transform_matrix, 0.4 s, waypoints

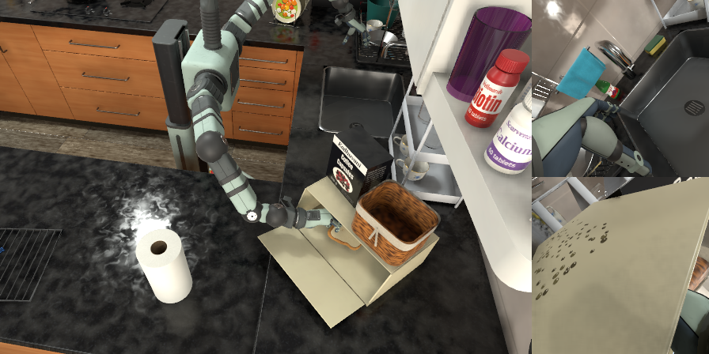R 559 -530 33, 65 15 -75, 75 6 66, 5, tips 13 29 104, 18 45 105, 3 47 105, -10 41 102. L 599 347 183, 0 0 -100, -100 0 0, 81, tips 13 10 103, 18 -89 104, 3 -89 105, -11 -90 102. Camera 425 -1215 995, -9 66 -75, 99 15 2
right matrix: -0.143 0.748 0.648 0.559 0.987 0.062 0.146 -0.530 0.069 0.661 -0.747 0.033; gripper: 0.005; thumb: 0.013 0.029 0.104; index: 0.018 0.045 0.105; middle: 0.003 0.047 0.105; ring: -0.010 0.041 0.102
left matrix: 0.000 -1.000 -0.002 0.599 -1.000 0.000 0.001 0.347 -0.001 0.002 -1.000 0.183; gripper: 0.081; thumb: 0.013 0.010 0.103; index: 0.018 -0.089 0.104; middle: 0.003 -0.089 0.105; ring: -0.011 -0.090 0.102

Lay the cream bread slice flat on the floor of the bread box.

right matrix: -0.143 0.748 0.648 0.559 0.987 0.062 0.147 -0.530 0.070 0.661 -0.747 0.034; gripper: 0.003; thumb: 0.013 0.030 0.104; index: 0.018 0.044 0.105; ring: -0.010 0.042 0.102
left matrix: 0.000 -1.000 -0.002 0.599 -1.000 0.000 -0.001 0.347 0.001 0.002 -1.000 0.183
